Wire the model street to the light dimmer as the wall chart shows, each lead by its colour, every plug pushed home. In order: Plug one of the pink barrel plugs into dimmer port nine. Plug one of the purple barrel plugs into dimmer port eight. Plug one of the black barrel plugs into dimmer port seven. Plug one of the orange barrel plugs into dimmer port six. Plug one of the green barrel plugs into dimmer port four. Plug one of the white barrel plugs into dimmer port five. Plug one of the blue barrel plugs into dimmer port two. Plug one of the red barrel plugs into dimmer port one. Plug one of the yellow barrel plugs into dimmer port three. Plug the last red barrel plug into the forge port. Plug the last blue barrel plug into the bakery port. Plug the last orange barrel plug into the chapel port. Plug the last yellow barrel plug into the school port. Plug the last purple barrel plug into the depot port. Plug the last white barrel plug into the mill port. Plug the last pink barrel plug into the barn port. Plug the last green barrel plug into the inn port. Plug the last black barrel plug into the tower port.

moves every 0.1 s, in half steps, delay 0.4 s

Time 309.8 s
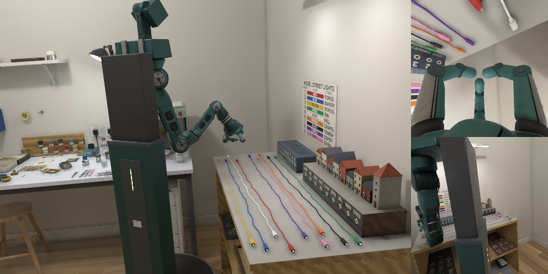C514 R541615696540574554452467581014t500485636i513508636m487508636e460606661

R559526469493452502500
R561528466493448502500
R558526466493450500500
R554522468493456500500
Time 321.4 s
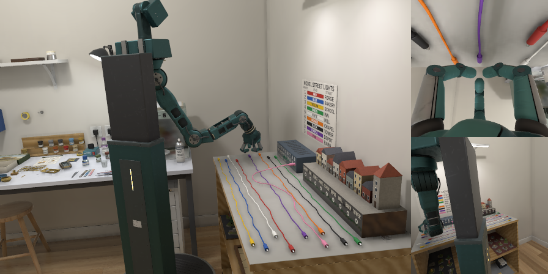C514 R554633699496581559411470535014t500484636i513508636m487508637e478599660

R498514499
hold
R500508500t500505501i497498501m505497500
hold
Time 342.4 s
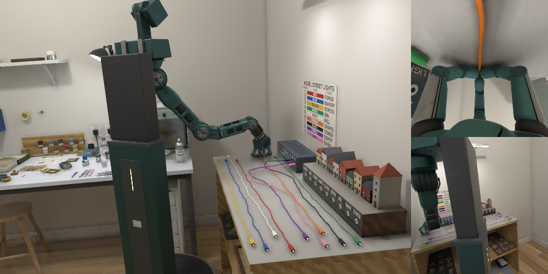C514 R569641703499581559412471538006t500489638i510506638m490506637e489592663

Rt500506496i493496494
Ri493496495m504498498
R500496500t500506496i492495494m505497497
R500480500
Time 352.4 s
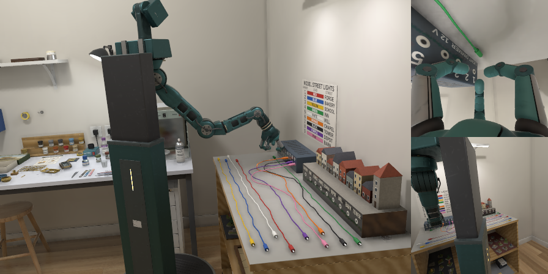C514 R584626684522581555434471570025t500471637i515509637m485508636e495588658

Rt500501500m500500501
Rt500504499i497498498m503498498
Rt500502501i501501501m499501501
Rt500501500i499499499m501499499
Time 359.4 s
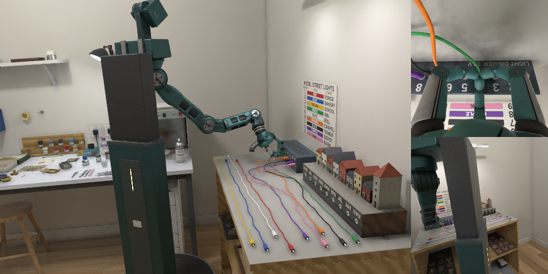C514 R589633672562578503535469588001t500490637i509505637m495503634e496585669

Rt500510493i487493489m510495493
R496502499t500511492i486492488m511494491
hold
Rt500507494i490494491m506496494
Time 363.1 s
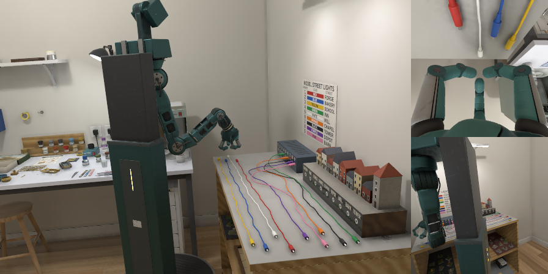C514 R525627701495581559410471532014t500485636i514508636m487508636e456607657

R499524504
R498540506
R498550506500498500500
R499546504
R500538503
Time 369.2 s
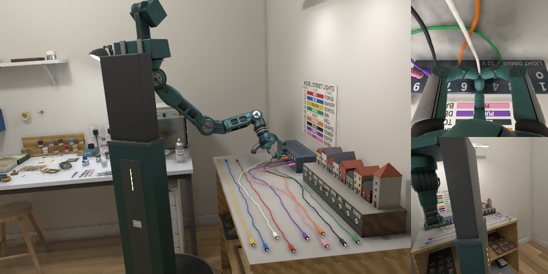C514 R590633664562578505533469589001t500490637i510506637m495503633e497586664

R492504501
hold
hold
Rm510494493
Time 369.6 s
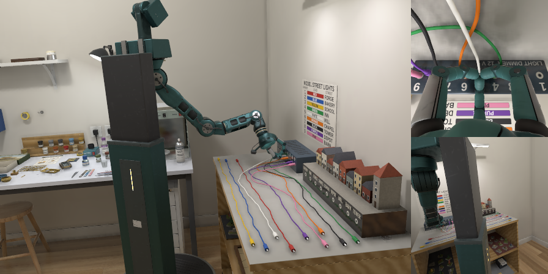C514 R590633664563578505532468589001t500490637i509505637m495503634e495587664

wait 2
Rt500511492
Rt500510493i489493490m508495493
Rt500504496i495497494m502499497
Rt500497499i502501498m495503501
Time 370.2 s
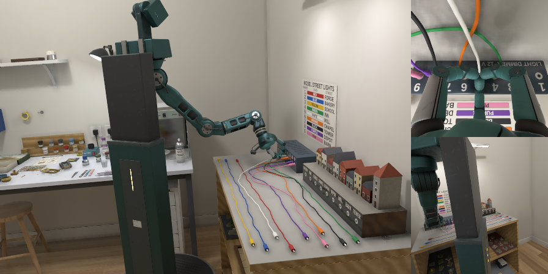C514 R590633664563578505532468589001t500491637i509505637m495503634e495588664

Rt500494500i504502500m492505503
Rt500494500i505503500m493504503
Rt500494501i505503501
Rm497502501
Rt500497501i504502502
R498494499m498501501
R494480498m498501501
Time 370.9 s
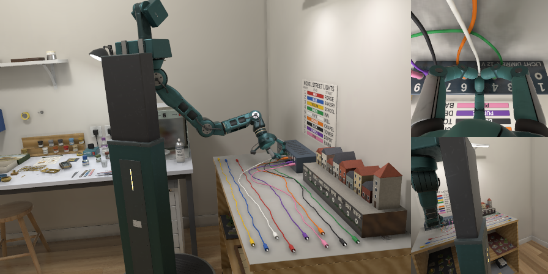C514 R589633664563578505532468589009t500487636i511506636m489506636e494588664

R482470501500494500500m498501501
R462464507499482502500t500501500i499500500m499500500
R445470513499468502500t500502500m501500500
R431486518497456500500i498499499
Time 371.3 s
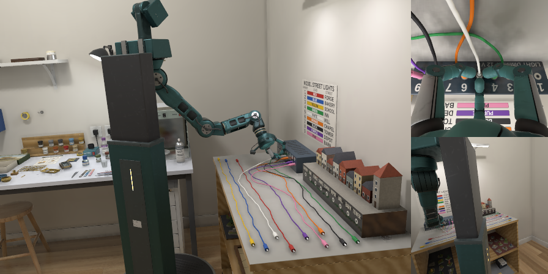C514 R589633664563578505532468589014t500484636i513508636m488507636e494588664

R426496519497450500500
R424500520500448500500
R424500520500446500500
R426500522499446502500
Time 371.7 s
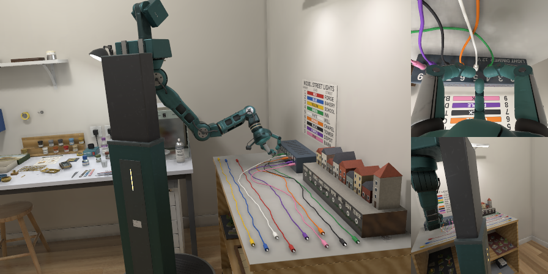C514 R582626665561578513521469593017t500483637i515509637m486508637e488593662

R426500522499448502500
R426502522499448502500
R426502522499448502500
R426502522499446502500
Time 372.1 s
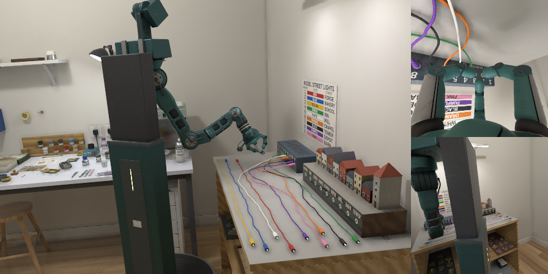C514 R565625670552579534484470594015t500484637i514508636m487508637e473602658

R426502522499446502500
R428502523499448502500
R430504523499450502500
R432504521500450503500
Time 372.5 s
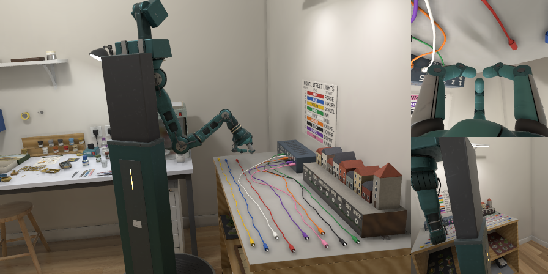C514 R550626675537580548453471584014t500484637i514508636m487508637e461606655

R438502519500456503500
R454502515499466502500
R470502510499478502500
R486500505
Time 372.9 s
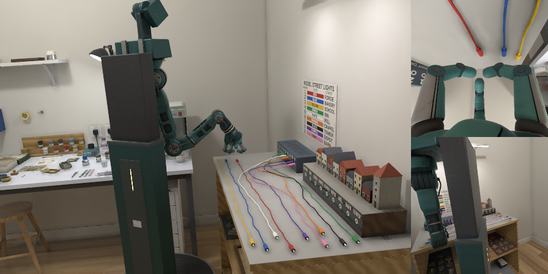C514 R531626680513581558422472556014t500484637i514508636m487508637e453607654

hold
hold
R502512501
R499526504
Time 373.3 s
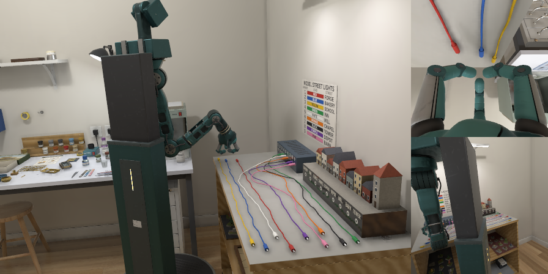C514 R520627684496581558411471534014t500484637i514508636m487508637e450608653

R498542506
R498550506
R498546506
R499538504
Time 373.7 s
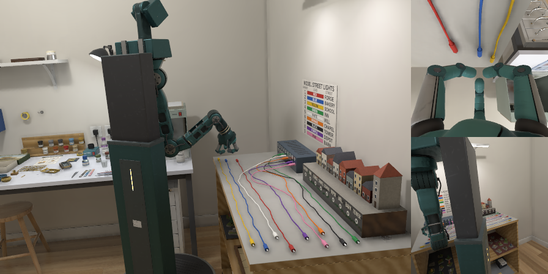C514 R520627684496581559411471534014t500484637i514508636m487508637e450608653

R502530501
R500522500
R500514500
hold
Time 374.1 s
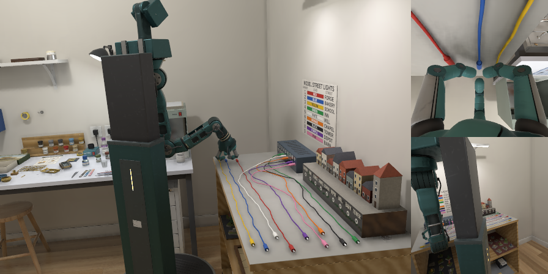C514 R520637685495581559411470534014t500484637i514508636m487508637e445608653

Rt500505500i497498501m505497500
hold
Rt500505500
Rt500500499i496498500m500500499
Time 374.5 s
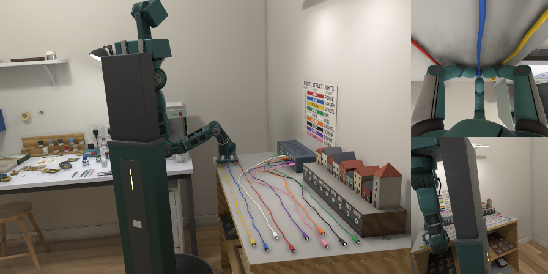C514 R520641685496581559411470534014t500484637i513507636m487508637e444608653

Rt500500499i495497500
Rt500501499i499499499m501499499
Rt500505497i496498496m505497497
Ri495497496m506497497
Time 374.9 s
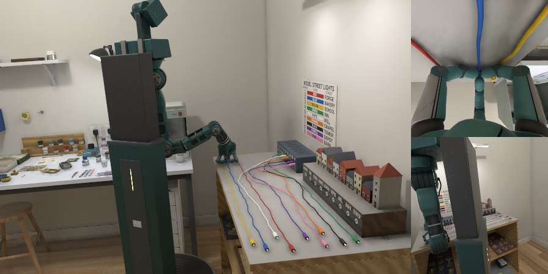C514 R519641685495581558411470534008t500488637i512507637m490506637e444608653

Ri496498497
Ri495497497
R503508502t500505497i494497496m504498498
Ri494496496m503498498
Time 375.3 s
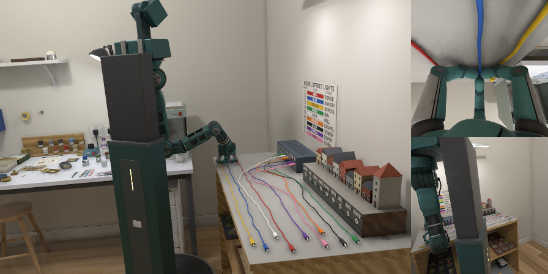C514 R519641685495581558411470534006t500489636i511506636m490506636e444608653

Rt500505497m504498498
R503498502i493496495m505497497
R503482502t500506496i492495495
R510462503501504498500t500507496i491495494m506497496
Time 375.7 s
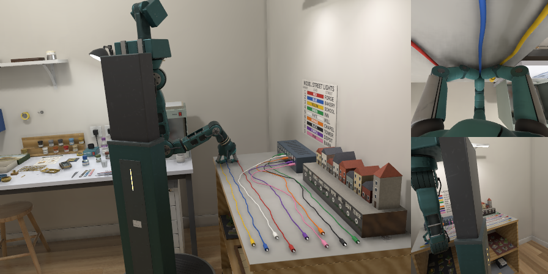C514 R519641685495581558411470534002t500490636i510506636m494503634e444608653

R518440503501512498500t500508495i491495493m507496495
R532440501501526498500t500507495i491495494m506497496
R547458501503542500500
R559478505503550500500
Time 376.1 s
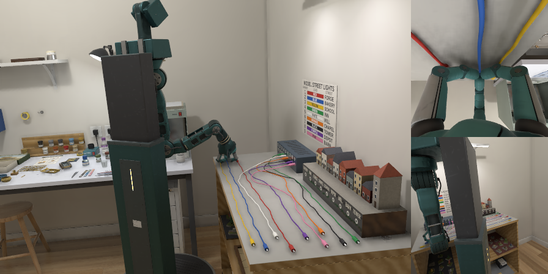C514 R520639685496581558411470535002t500490636i510506636m494503634e444608653

R564488505501554498500t500508494i490494492m507496494
R564492505501554498500t500509494i489494491m509495494
R562492504501554498500t500510493i488493490m510494493
R562494504501554498500
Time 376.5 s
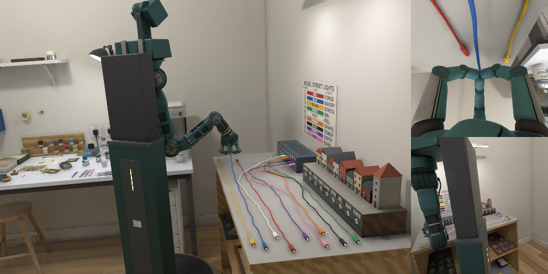C514 R527629686507581559419471551001t500490636i510506636m494503634e450608654

R564496505501554498500i487493490m510494492
R565498507501554498500t500511493
R562500507501554498500
R562502507501554498500
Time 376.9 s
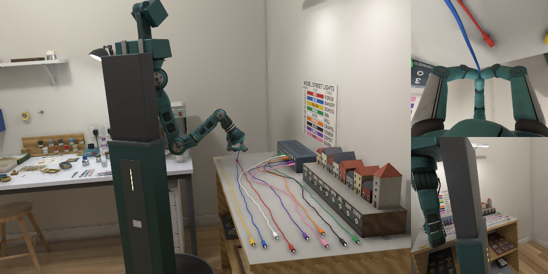C514 R541627687531580552445470578001t500490637i509505636m495503634e457607657

R565504507501554498500t500510493i489493491m509495493
R566508505501554498500t500511492i487493489m510494492
R568508506501552498500t500510493i489493491m509495493
R565512507501544498500t500511492i487493489m510494492
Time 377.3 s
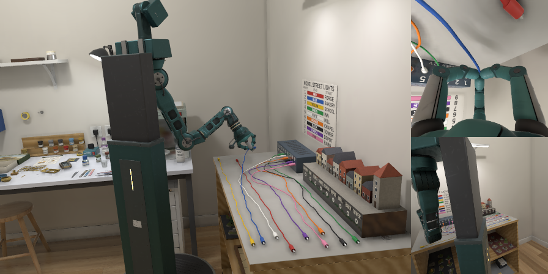C514 R556626687550579536480470593001t500491637i509505637m495503635e467603663

R561516506501532498500
R552520504500520500500
R539520502
R524516501
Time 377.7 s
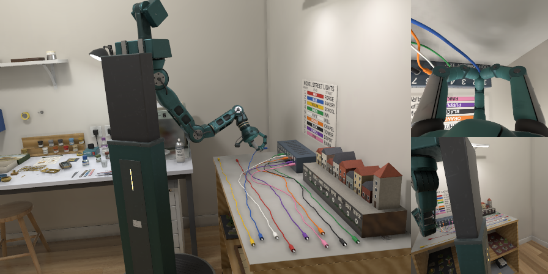C514 R572628688562578512521469593001t500491637i509505637m495503635e481596671

hold
Rt500510493i489493491m509495493
Rt500509494i490494492m507496495
hold
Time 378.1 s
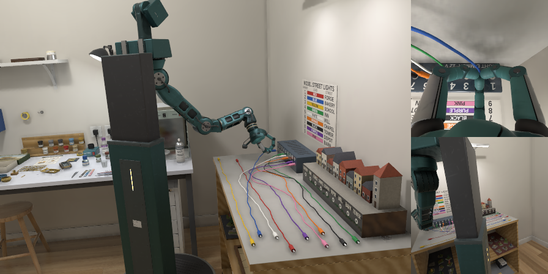C514 R582633689563578504533469589001t500491637i509505637m495503635e491587676

R503500500
R510500500
R513500500
R513500500
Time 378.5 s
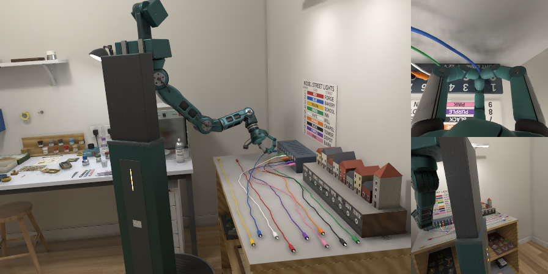C514 R583633689563578504532469589001t500491637i509505637m495503635e492586676

R514498501
R516498502
R520496503m508495494
R528496503t500510493i488493490m509495493
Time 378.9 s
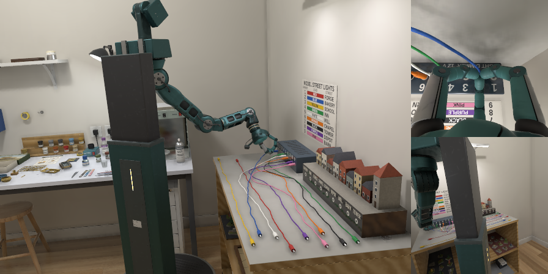C514 R585633689563578504532469589001t500491637i509505637m495503635e494585676

R529496502t500511492i487493489m510494492
Rt500512492i486492489
R512500501m510494492
R503500500
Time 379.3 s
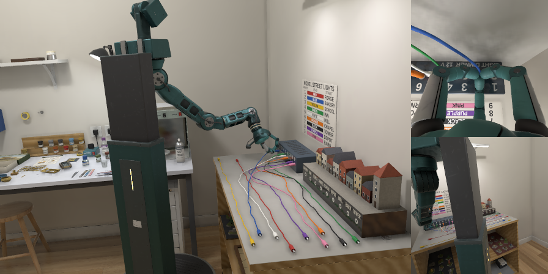C514 R587633689562578504533469589001t500490637i509505637m495503635e496583677

R497502500
R493502500
Rt500511492i488493489m509495493
Rt500510493i489494491m508495494
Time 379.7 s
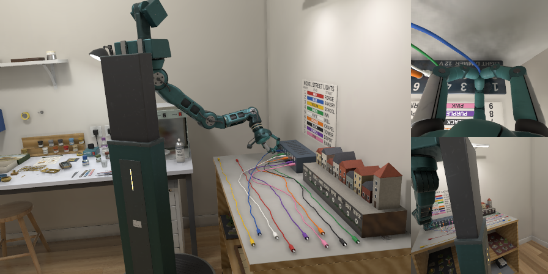C514 R588633689562578504533469589001t500490637i509505637m495503634e498581677

Ri488493490m509495493
R496500499t500512491i487492488m511494491
hold
Rt500511492i488493489m510494492
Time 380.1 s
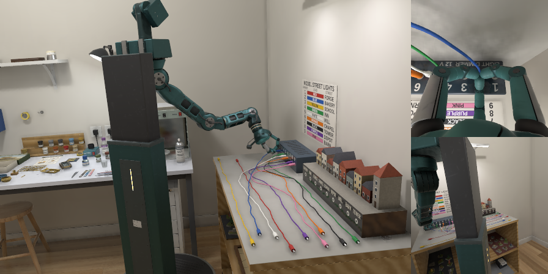C514 R588633689563578505532469589001t500491638i509505638m495503635e496583677

Rt500504495i494497493m503498496
Rt500497498i501501497m495503500
Rt500494499i504502498m492505501
Rt500494500i505503500
Rm495503502
Ri502501501
hold
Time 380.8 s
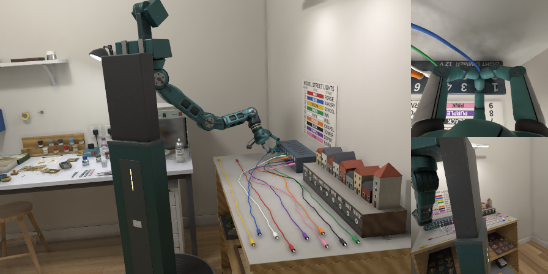C514 R588633689563578505532469589002t500490637i509505637m494503634e496583677

R497494500
R494480501
R484470498500492500500
R468464493500480500500
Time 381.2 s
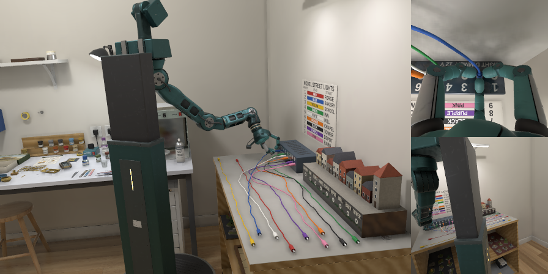C514 R587633689563578505532469589014t500484637i514508636m487507636e496583677

R453472489499466502500
R447486487499456502500
R445496486499450502500
R444500488499448502500
